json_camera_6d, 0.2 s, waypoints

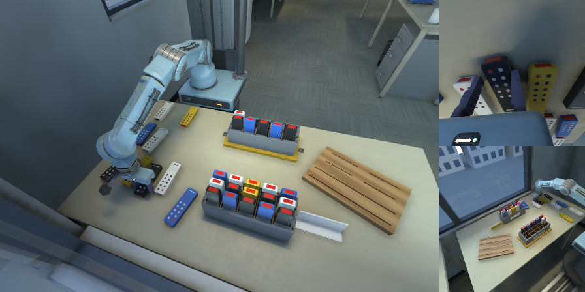R -290 137 699, 2 73 68, -95 -20 23, 51. Base. Camera 624, -5 -66 -75
{"arm": {"position": [-0.290, 0.137, 0.699], "rotation": [-0.305, 0.655, -0.691, -0.952, -0.198, 0.233], "gripper": 0.051}, "base": [0.000, 0.000, 0.000]}

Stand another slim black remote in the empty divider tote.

{"arm": {"position": [-0.288, 0.141, 0.704], "rotation": [-0.305, 0.655, -0.691, -0.952, -0.197, 0.233], "gripper": 0.011}, "base": [0.000, 0.000, 0.000]}
